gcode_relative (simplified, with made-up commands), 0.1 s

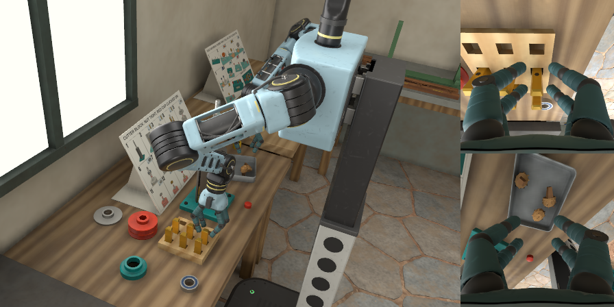R 295 -247 131, 0 0 -100, -81 -59 0, 44, tips 19 -30 131, 19 30 131, -19 30 131, -19 -30 131. L 258 166 68, 0 21 -98, -100 0 0, 29, tips 19 22 131, 19 -23 131, -19 -22 131, -19 22 131. Base. Camera -81 1073 954, 26 -80 -53, -92 -37 11

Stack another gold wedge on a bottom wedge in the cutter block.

T1 G91 G1 X0.0 Y0.0 Z0.0 A0.0 B0.0 C0.0 S44.2
T2 G91 G1 X0.0 Y0.0 Z0.0 A0.0 B0.0 C0.0 S22.9
T2 M100 (middle) 0.0 4.9 -3.0
T2 M100 (ring) 0.0 -4.9 -3.0
